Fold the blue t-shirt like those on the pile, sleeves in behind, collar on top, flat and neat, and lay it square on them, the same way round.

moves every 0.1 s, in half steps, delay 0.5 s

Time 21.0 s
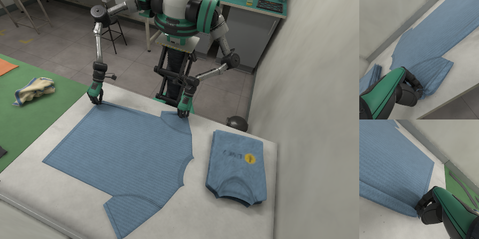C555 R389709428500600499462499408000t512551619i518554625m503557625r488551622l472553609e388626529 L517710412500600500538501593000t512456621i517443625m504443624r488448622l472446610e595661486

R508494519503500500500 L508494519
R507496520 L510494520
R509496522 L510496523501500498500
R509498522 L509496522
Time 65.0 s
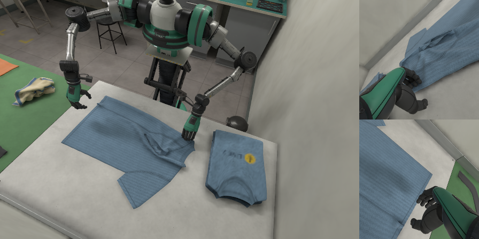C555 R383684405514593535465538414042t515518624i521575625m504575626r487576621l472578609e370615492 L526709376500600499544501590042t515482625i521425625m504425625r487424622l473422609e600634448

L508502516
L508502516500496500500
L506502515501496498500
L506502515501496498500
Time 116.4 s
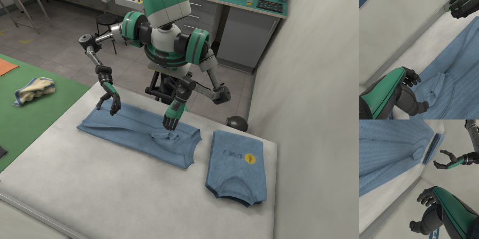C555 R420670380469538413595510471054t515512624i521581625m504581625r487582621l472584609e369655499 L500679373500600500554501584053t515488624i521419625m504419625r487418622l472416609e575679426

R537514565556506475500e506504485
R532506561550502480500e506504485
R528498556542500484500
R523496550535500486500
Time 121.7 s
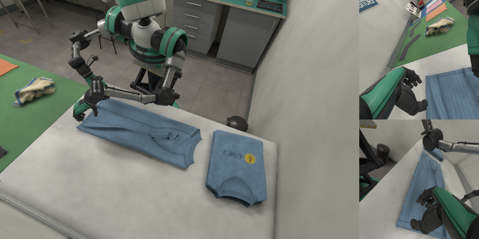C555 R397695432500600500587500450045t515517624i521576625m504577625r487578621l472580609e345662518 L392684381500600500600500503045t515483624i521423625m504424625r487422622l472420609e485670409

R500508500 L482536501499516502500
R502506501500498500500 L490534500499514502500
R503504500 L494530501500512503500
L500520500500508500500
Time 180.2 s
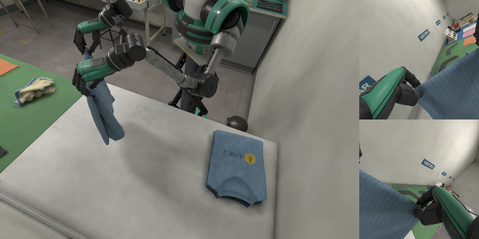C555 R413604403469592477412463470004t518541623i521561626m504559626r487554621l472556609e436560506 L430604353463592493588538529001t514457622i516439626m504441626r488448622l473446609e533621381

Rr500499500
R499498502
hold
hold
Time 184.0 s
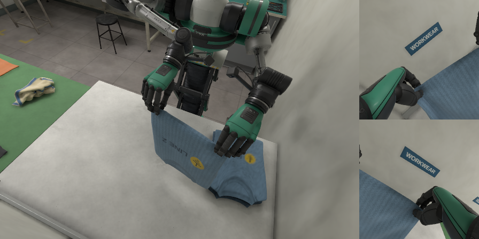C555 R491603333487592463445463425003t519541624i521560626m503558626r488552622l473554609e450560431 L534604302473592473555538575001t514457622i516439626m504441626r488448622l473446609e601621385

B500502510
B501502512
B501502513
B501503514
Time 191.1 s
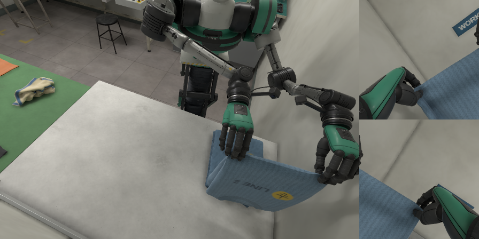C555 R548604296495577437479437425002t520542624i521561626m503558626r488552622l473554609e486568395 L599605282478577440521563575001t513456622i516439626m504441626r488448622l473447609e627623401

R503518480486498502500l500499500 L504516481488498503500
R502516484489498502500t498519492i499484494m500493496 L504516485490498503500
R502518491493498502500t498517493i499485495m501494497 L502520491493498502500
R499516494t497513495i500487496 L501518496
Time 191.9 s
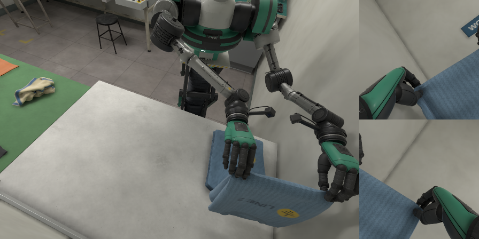C555 R549609286494564424485424437002t520542623i520561627m504558626r488551622l473553609e494576394 L601610273477565427515576563001t513456622i516439626m504441626r488448622l473447609e625625401

R499518502e500512500 L499518502
Re501510498 L499512502
hold
hold
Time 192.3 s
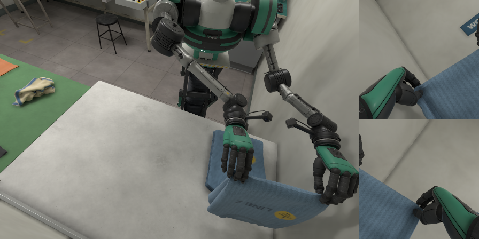C555 R549614286494564423485424437002t520542624i522561627m504558626r488551622l473553609e494580394 L601614273477564427515577562001t513456622i516439626m504441626r488448622l473447609e625627402

R500498500
hold
hold
L500498500
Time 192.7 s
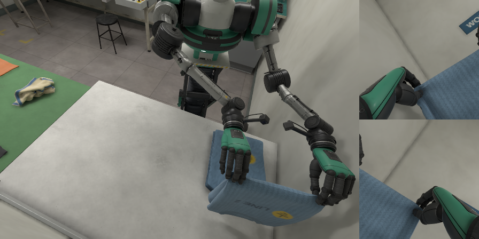C555 R549616286494564423484423438002t520542624i522561627m504558626r488551622l473553609e494582393 L601617273477564427515577562001t513456622i516439626m504441626r488448622l473447609e625627403

R500500503
hold
hold
R500498500
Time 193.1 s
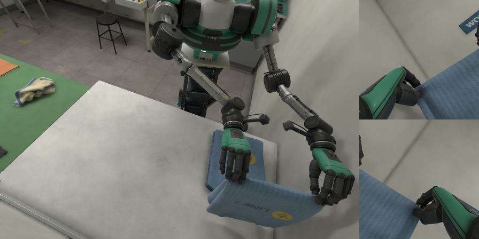C555 R549616285494564423485423438002t520542624i522561627m504558626r488551622l473553609e494582393 L601617273477564427515577562001t513456622i516439626m504441626r488448622l473447609e625627403

hold
hold
hold
hold
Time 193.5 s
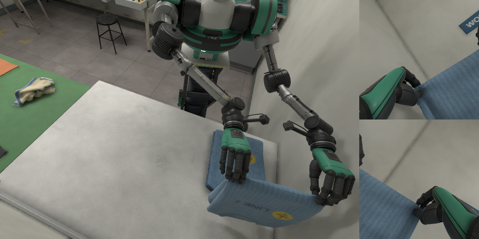C555 R549616286494564423485423438002t520542624i522561627m504558626r488551622l473553609e494582393 L601617273477564427515577562001t513456622i516439626m504441626r488448622l473447609e625627403

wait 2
R499506502 L499506502
R499514502 L499514502
R499520502e497522500 L500520503
R500520503e498528499 L500520503500500500500
R500522503e500524500 L500520503
R500520503e499522502 L500520503
R501520506e496522502 L502520504
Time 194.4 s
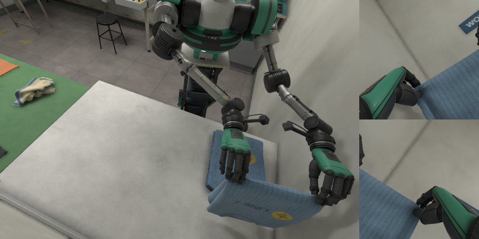C555 R549618286494564423485423438002t520542624i522561627m504558626r488551622l473553609e495583393 L601619273477564427515577562001t513456622i516439626m504441626r488448622l473447609e625628403

R501518506e499518502 L501518506500500500500
R501518508502500501500e500512500 L501516508503500500500
R503514512 L503514512
R503512520504500498500 L504512518504500498500
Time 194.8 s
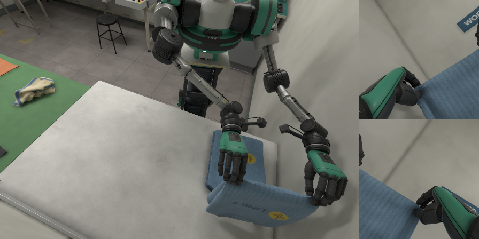C555 R549623286494564423485423437002t520542624i522561627m504558626r488551622l473553609e494588394 L601623273477564427515577562001t513456622i516439626m504441626r488448622l473447609e625629404

R504512525507500498500 L505512524507500498500
R505510526508500499500 L508508526508500499500
R507508528508500499500 L508510529508500499500
R506508529508500499500 L508510529507500498500
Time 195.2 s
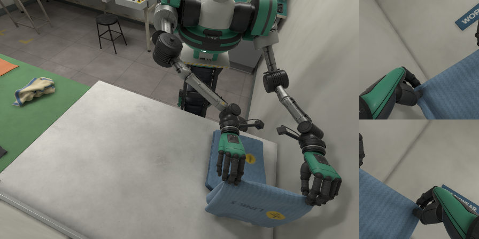C555 R550627288494565424485424437002t520542624i522561627m504558626r488551622l473553609e494591394 L601628275477565428516576564001t513456622i516439626m504441626r488448622l473447609e626630406

R506510529507502498500 L508510529507500498500
R507510528507500498500 L506508529508500499500
R507510528507500498500 L506508529
R507508530506500499500 L508508529506500499500
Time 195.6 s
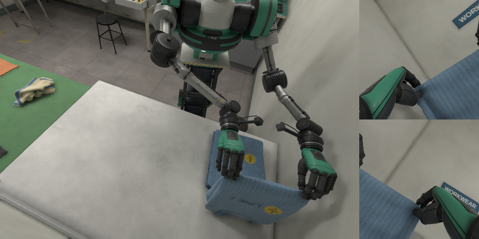C555 R551629294495569428484428432002t520542624i522560627m504558626r488551622l473553609e491591394 L603630281478570432517572568001t513456622i516439626m504441626r488448622l473447609e628634410

R507508530506500499500e493492500 L508508529507500498500
R507506530507500500500t497514494 L507506530507500498500
R507506530508500499500t497516493i499486495 L507506530507500498500
R507506530507500498500t497514494i499487495 L507506530506500499500
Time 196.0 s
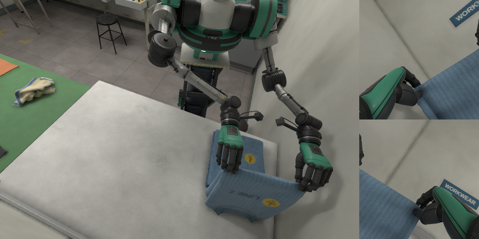C555 R553631299496572431482431429002t520542624i522560627m504558626r488551622l473553609e488591394 L604632286478573435518569571001t513456622i516439626m504441626r488448622l473447609e630636414

R506508532506500499500 L507508530506500499500
R506508532506500499500 L509508532506500499500
R507508530506500499500 L509508532507500498500
R507508530506500499500 L507508530507500498500
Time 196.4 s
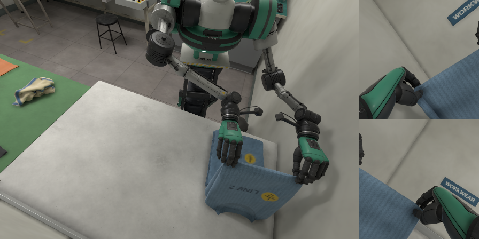C555 R554633305496575435482435426002t520541624i521560627m504557626r488551622l473553609e487590394 L606634293480576438519565574001t513456622i516439626m504441626r488448622l473447609e632639419

R507508530506500499500 L507510528506500499500
R507510528507500498500i499488496e500498500 L507510528506500499500
R505512526506502499500 L506510529506500499500e504508521
R507510528506500499500 L507510528506500499500
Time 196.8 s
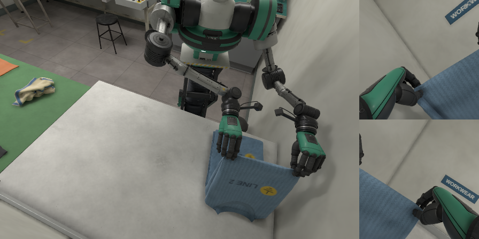C555 R556635312497578438481438424002t520541624i521560626m504557626r488551622l473553609e485591394 L607636299480579442519562576001t513457622i516439626m504441626r488448622l473447609e635640424

R506512529506500499500 L505512526506500499500
R505508526504500498500 L506510525506500499500
R506512525504500498500 L506512525
R505512524506500499500 L506510525504500498500
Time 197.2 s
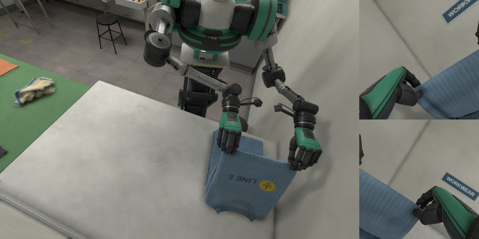C555 R557637318498581441480442421003t520541624i521560626m504557626r488551622l473553609e485591394 L609638305481581445520558579001t513457622i516439626m504441626r488448622l473447609e637642429

R505510524 L505510524504500498500
R505510524503500500500e503498500 L506510522506500499500
R504510521503500500500 L504510521
R506510519506500499500 L506510519503500500500
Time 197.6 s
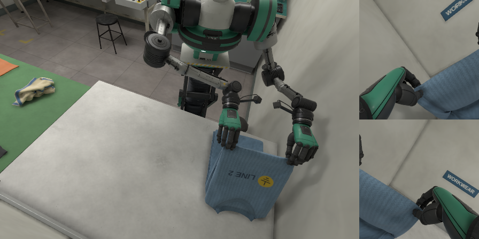C555 R559640324499583444480445419003t520541624i521560626m504557626r488551622l473553609e484593394 L610641311481583448520556581001t513457622i516439626m504441626r488448622l473447609e639643433

R504510521 L506510519504500498500
R504508518503500500500 L504510518
R502508517503500500500 L502508517503500500500
R504508515 L504508515503500500500
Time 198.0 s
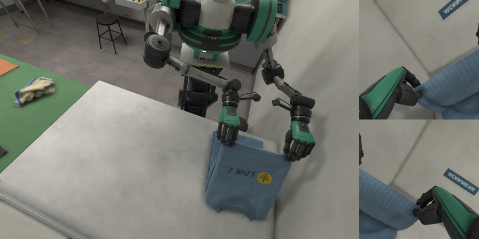C555 R560643328499584446480447418003t520541624i521560626m504557626r488551622l473553609e484593394 L611644316482585450521553582001t514457622i516439626m504441626r488448622l473447609e640643437

R502506514503500500500 L505506514
hold
hold
hold
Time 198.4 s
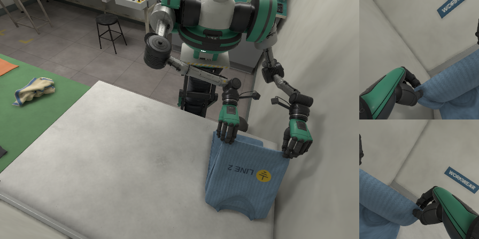C555 R561645332499586448480449416003t520541624i521560626m504557625r488551622l473553609e485595394 L612646319483586452521551583001t514457622i516439626m504441626r488448622l473447609e641644441

hold
hold
hold
hold
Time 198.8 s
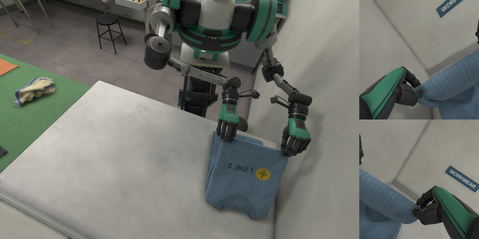C555 R561646334500586449480450416003t520541624i521560626m504557625r488551622l473553609e485595395 L613647321483586453521550584001t514457622i516439626m504441626r488448622l473447609e642644442

hold
R502506507498500499500 L502504507501498498500
R503512512 L503510512
R504514518 L504514518
R504514521 L506516522
R508518523 L508516523
R506520525e512508501 L508518523
R508520526e512508501 L508522523
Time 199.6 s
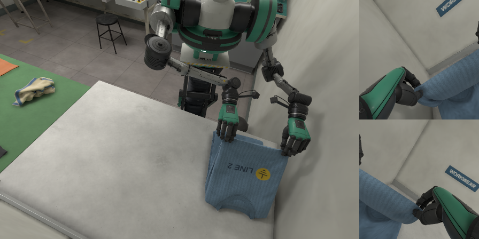C555 R562647335500586449479450416003t520541624i521560626m504557625r488551622l473553609e485596395 L613648322484587453521550584001t514457622i516439626m504441626r488448622l473447609e642644444

R508520526498500499500e512512501 L508522526
R507524528e513518502 L507524528499500502500
R507524528e513514502 L507524528
R508524529 L510526527
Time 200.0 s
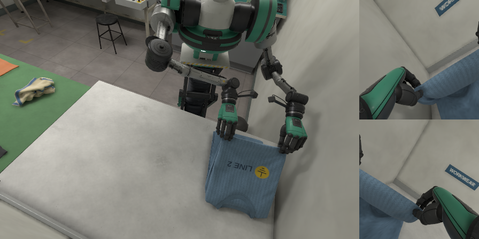C555 R563651339500586449479450416003t520541624i521560626m504557625r488551622l473553609e486598395 L615652327484587453521550584001t514457622i516439626m504441626r488448622l473447609e643644449

R508528529499500502500 L508526529
R508528529 L508526529
R507528528 L508528529
R507528528 L508528526
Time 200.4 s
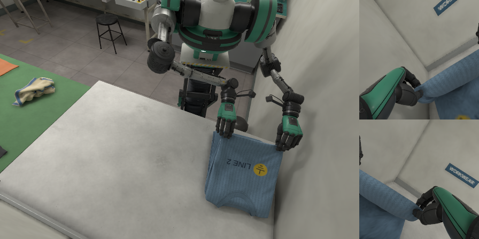C555 R565656345500585448479449417003t520541624i521560626m504557625r488551622l473553609e488601395 L616657332483586452521551584001t514457622i516439626m504441626r488448622l473447609e643645456

R508528526 L508528526
R508528526 L508528526498500499500
R506528525 L506528525
R506528525497500500500 L506528525
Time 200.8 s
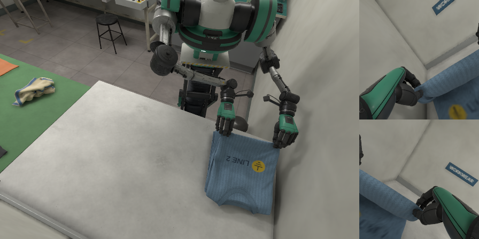C555 R566662351500585447479448417003t520541624i521560626m504557625r488551622l473553609e491605396 L618663338483586452521551584001t514457622i516439626m504441626r488448622l473447609e644644464

R506526522e506536515 L508528523499500502500
R506524522e500546520 L507526520
R504524521e497544520 L506524519
R504522518e501536518 L504522518
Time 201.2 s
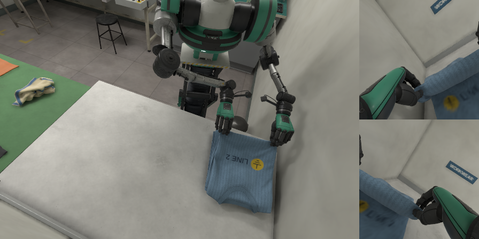C555 R568669357500585447479448417003t520541624i521560626m504557625r488551622l473553609e494610398 L620669344483586451521551583001t514457622i516439626m504441626r488448622l473447609e645642470

R505522516e502530517 L504520518
R504518515e502524514 L504518515
R503514512e500522513 L503516512
R501508508
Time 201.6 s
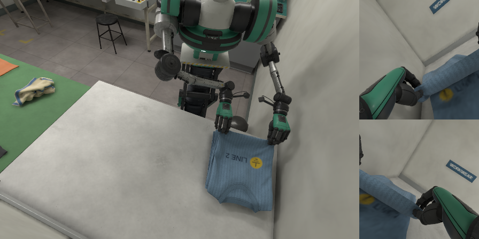C555 R569674360499584446479447418003t520541624i521560626m504557625r488551622l473553609e495618402 L621674348482585451520552583001t514457622i516439626m504441626r488448622l473447609e647640474

hold
hold
L500500500
R500500500
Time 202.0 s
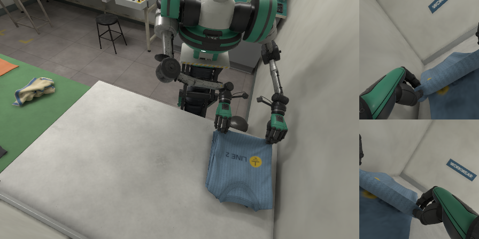C555 R570678364499584446479447418003t520541624i521560626m504557625r488551622l473553609e495623405 L622679351482585451521552583001t514457622i516439626m504441626r488448622l473447609e648638476

hold
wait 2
R499502504497500500500 L500502503497498500500
R498506506 L502508504494498501500
R500510510497500500500 L504512508
